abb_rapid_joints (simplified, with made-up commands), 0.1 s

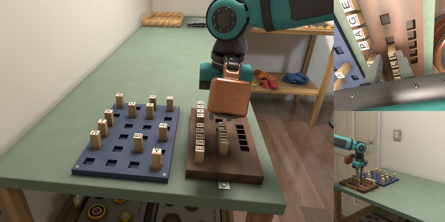R joints -22 7 100 0 73 -117, 671 250 64, 0 0 -100, -65 -76 0, 30. Camera 299 655 371, 72 -49 -49, -56 -83 1
MoveAbsJ [-22.3,7.2,99.9,-0.1,72.7,-117.0], v10, fine, tool0;
g_MoveTo 29.8;

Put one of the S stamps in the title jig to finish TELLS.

MoveAbsJ [-21.7,13.0,90.8,-0.1,76.1,-117.5], v400, fine, tool0;
